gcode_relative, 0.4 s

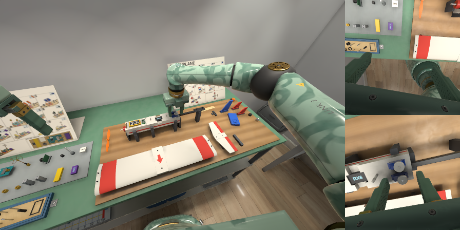R 563 -85 143, 0 0 -100, 17 -98 0, 50. L 365 342 330, 0 0 -100, 0 -100 0, 110. Base. Head -8 46. Camera 150 -11 565, 69 -10 -72, -14 -99 0

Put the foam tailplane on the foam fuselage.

T1 G91 G1 X-6.5 Y-15.4 Z18.0
